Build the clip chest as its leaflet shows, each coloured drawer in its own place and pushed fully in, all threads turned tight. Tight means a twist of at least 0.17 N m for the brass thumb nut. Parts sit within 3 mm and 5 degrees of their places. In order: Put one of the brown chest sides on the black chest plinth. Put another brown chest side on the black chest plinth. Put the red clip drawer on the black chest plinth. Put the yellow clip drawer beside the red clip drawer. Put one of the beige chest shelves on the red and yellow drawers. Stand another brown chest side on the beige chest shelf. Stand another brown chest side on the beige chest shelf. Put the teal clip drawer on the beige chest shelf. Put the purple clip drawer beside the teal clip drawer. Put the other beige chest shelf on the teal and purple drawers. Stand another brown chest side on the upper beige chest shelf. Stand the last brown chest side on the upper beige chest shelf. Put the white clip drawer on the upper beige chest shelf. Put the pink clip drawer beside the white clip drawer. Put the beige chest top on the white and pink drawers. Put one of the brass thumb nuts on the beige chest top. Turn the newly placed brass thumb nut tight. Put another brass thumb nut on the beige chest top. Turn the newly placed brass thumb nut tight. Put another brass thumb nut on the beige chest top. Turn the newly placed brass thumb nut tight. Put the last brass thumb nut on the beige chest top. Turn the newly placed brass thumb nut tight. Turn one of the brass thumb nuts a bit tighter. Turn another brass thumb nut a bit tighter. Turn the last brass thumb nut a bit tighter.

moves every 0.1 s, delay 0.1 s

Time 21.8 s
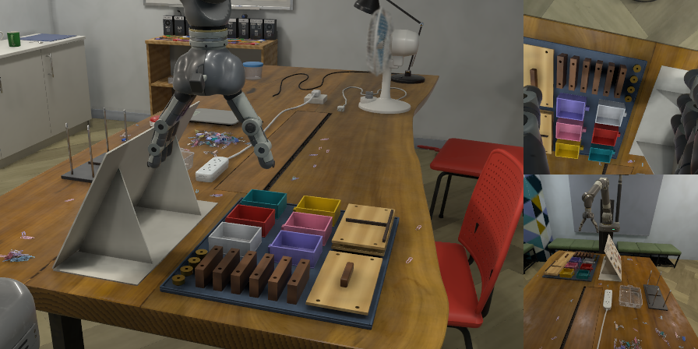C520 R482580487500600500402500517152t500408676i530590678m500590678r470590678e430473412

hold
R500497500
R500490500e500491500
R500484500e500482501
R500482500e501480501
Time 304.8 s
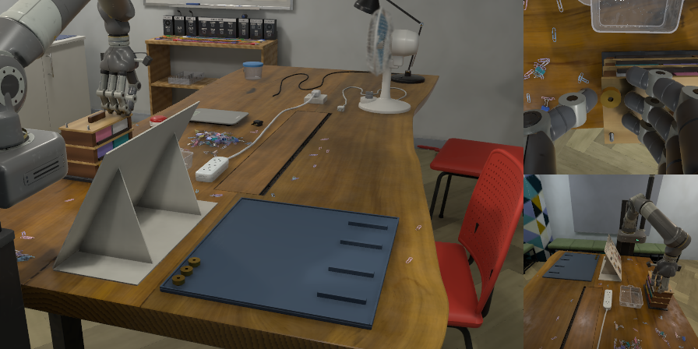C520 R402609684500600500459500409030t500472676i530525678m500526678r470526678e409511590

R500500500500506500500t500505500i500495500m500495500r500496500
R500500500500514500500t500505500i500495500m500495500
R500500500500524500500t500505500i500495500m500495500r500496500
R500500500500534500500t500504500i500496500m500495500r500496500
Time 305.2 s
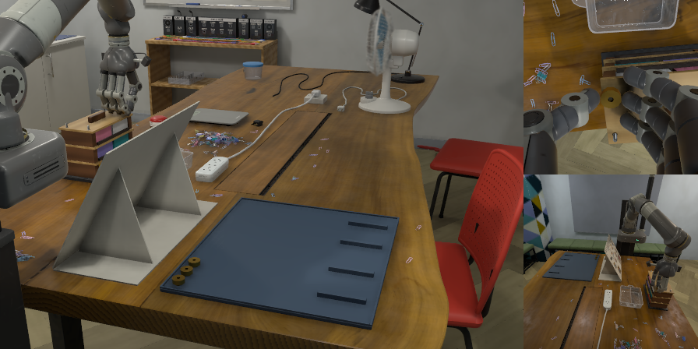C520 R402609684500600500445500416022t500476676i530521678m500522678r470522678e408511590

R500500500500542500500t500501500i500499500m500499500r500499500
R500500500500547500500t500504498i500499499m500498499
R500500500500550500500t500508497i500498499m500496498r500499499
R500500500500551500500t500510496i500496499m500494498r500497499
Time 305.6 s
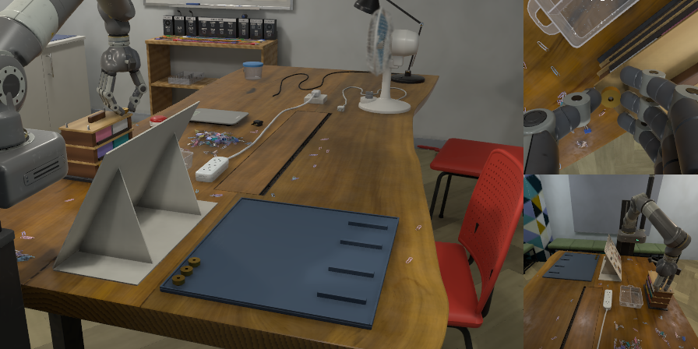C520 R402609685500600500405500468021t500478676i530518678m500522679r470521678e405510591

R499499500500551500500i500497499
R499499500500551500500i500497499m500493498r500497499
R499499500500550500500
R499499500500550499500
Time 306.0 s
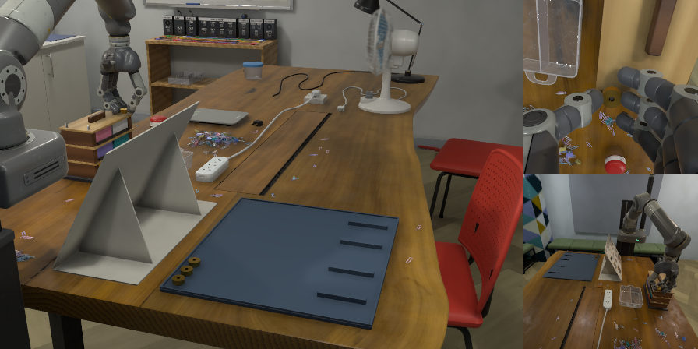C520 R402609684500600500410500544019t500479675i530515677m500522678r470517677e400508591

R499499500500551499500m500492498
R499499500500551500500
R500499501501551500500
R500499501501551500500
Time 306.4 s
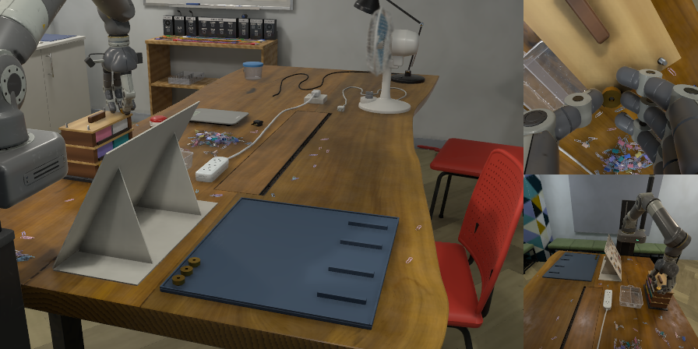C520 R402609684500600500468500595019t500479675i530514676m500521678r470517676e395507591

R500499500500550500500
R500499501500551500500
R500500501500552500500
R501499500500553500500e492500500
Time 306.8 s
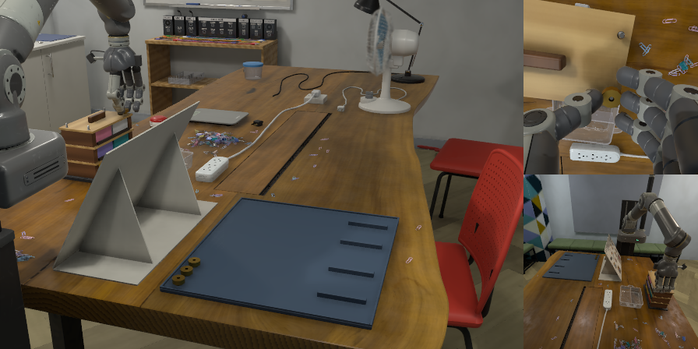C520 R401609684500600500535500594019t500479675i530514676m500521679r470517676e391507592

R501499501500553500500
R501499500500553500500
R501499500500554499500
R501499500500554499500
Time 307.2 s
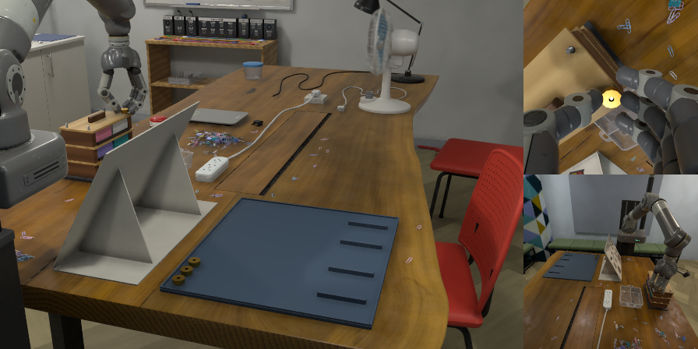C520 R401609684500600500592501538019t500479675i530514676m500521679r470517676e387507592

R501499500500553500500
R501500500500553500500
R501500500500553499500m500492497
R501499499500553499500
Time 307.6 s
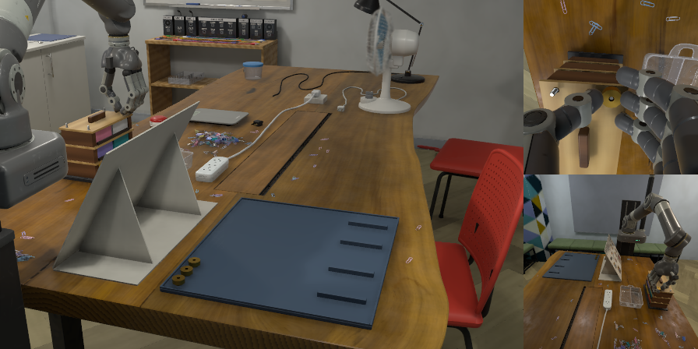C520 R401609685500600500586500449019t500479675i530514676m500521679r470517676e379509594

R501499499500553500500
R501499499500554500500
R501500499500553500500
R501500499500553499500
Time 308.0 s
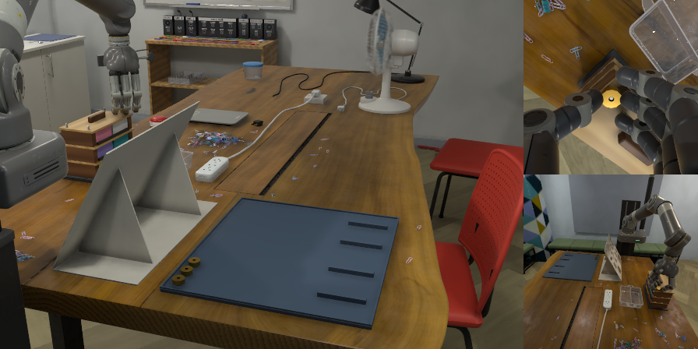C520 R402609685500600500521500402019t500479675i530514676m500521678r470517676e373511594

R500499499500553499500
R500499499500548500500
R500499499500538500500t500508498
R500499499500525500500
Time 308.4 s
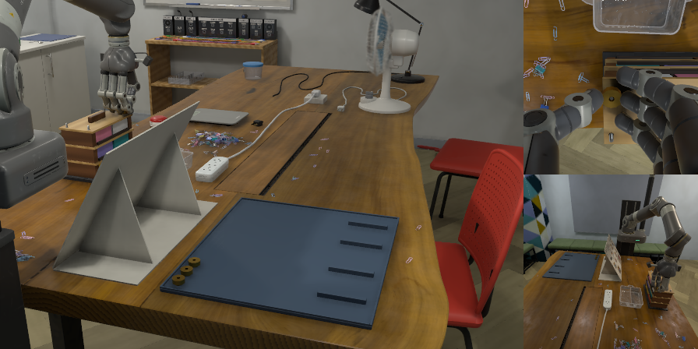C520 R402609685500600500448500415019t500479675i530514676m500521678r470517676e368514595

R500499499500511500500
hold
Ri500499500m500491497r500499500
hold
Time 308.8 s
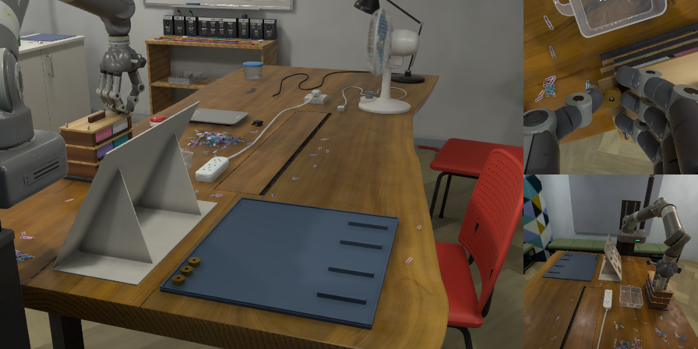C520 R402609685500600500435500424019t500479676i530514676m500521678r470517676e367515595

R500499499500497500500t500505498m500495498
R500498499500493500500t500501500i500501500m500499500r500501500
R500498499500485500500t500499500i500502500m500502500r500502500
R500498499500473500500t500497500i500504500m500503500r500504500
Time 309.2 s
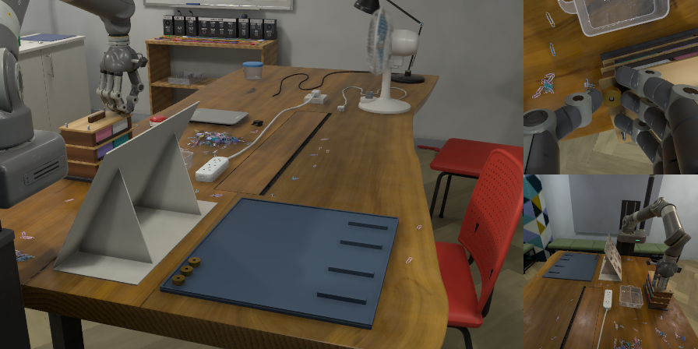C520 R402609685500600500444500417020t500478676i530514676m500522679r470517676e368514595

R499499500500462500500t500496500i500505500m500504500r500505500
R500500500500454500500t500494500i500507501m500504500r500506501
R500500500500449500500i500507501m500502500
R501500499500447500500i500506501r500504501
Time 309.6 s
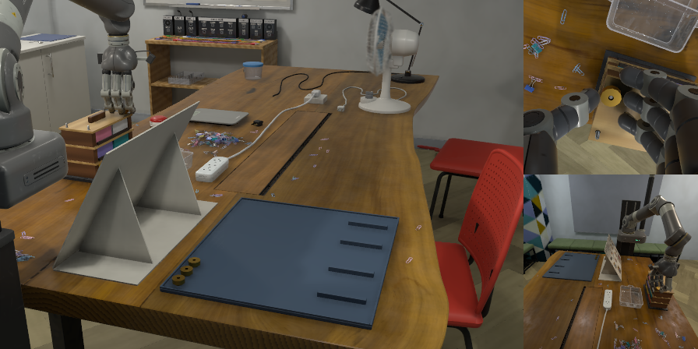C520 R402609684500600500509500400029t500473676i530521677m500526679r470522677e373511594

R500499500500446500500i500504501
R500499500500446500500i500503501r500502501
R500500500499447500500
R500500500499447500500
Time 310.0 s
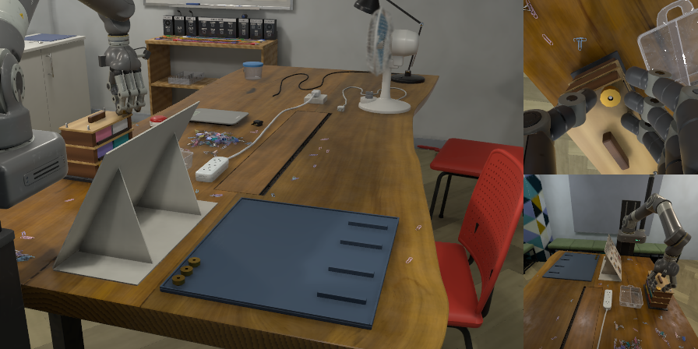C520 R402609684501600500580500439031t500472676i530525678m500526679r470525678e379509593

R500500500500446501500
R500499500500446501500
R500500500500447500500
R500500500500447500500
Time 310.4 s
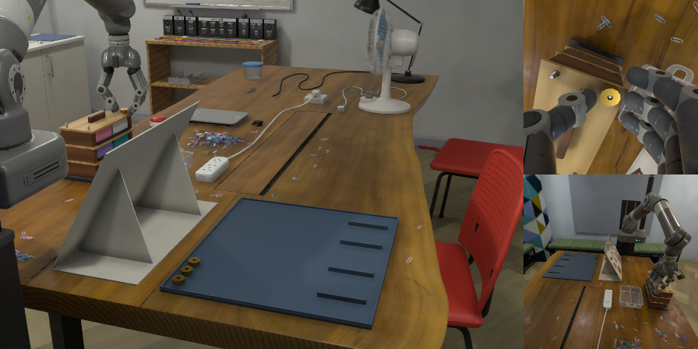C520 R402609685500600500598500518031t500472676i530525678m500526679r470525678e385508593

R500500500500447500500
R501499500500447500500
R500500500500447501500
R500500499500448501500
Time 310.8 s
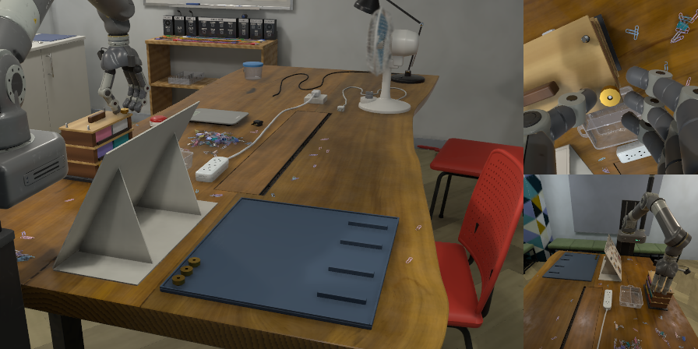C520 R402609685500600500554500584031t500472676i530525678m500526679r470525678e390507592

R500500499500449500500
R500499500500449500500
R500500500500449500500
R501500500500449500500
